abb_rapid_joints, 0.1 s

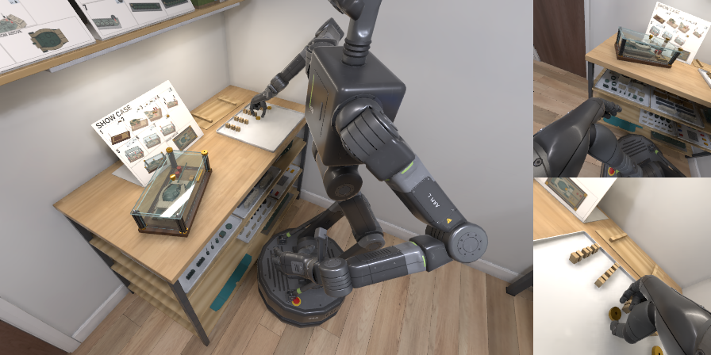R joints 86 113 -134 105 13 -15 80, 200 -593 36, 3 -1 -100, 91 -42 3, 21, tips 15 21 125, 15 72 126, 6 43 75, -10 40 66, -21 39 59. L joints -50 27 27 123 86 -63 -6, 152 257 55, -21 -72 -66, -97 9 21, 96, tips 15 12 123, 21 -106 124, 4 -106 125, -13 -107 122, -28 -104 102. Torso joints 395. Base. Camera 286 685 804, -8 -71 -70, -99 10 1
T_ROB_R: MoveAbsJ [85.9,113.4,-134.2,105.0,13.2,-14.9,79.6], vmax, fine, tool0;
T_ROB_R: g_MoveTo 21.3;
T_ROB_R: Set_thumb [14.8,21.5,124.5];
T_ROB_R: Set_index [15.1,72.5,125.6];
T_ROB_R: Set_middle [6.5,43.2,74.5];
T_ROB_R: Set_ring [-10.0,40.5,66.2];
T_ROB_R: Set_little [-21.1,39.1,59.3];
T_ROB_L: MoveAbsJ [-50.3,26.7,26.7,122.8,86.4,-62.9,-5.6], vmax, fine, tool0;
T_ROB_L: g_MoveTo 96.0;
T_ROB_L: Set_thumb [15.1,12.0,123.1];
T_ROB_L: Set_index [21.1,-105.7,124.2];
T_ROB_L: Set_middle [4.0,-106.2,125.3];
T_ROB_L: Set_ring [-12.5,-106.9,121.5];
T_ROB_L: Set_little [-28.1,-104.4,102.2];
Set_torso [395.0];
Set_base [0.0,0.0,0.0];

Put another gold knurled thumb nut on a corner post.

T_ROB_R: MoveAbsJ [91.7,113.0,-140.2,103.0,10.5,-14.8,80.8], vmax, fine, tool0;
T_ROB_R: g_MoveTo 21.1;
T_ROB_R: Set_thumb [15.1,21.9,124.5];
T_ROB_R: Set_index [15.0,72.5,125.6];
T_ROB_R: Set_middle [6.4,43.3,74.1];
T_ROB_R: Set_ring [-10.1,40.8,66.2];
T_ROB_R: Set_little [-20.7,39.1,59.3];
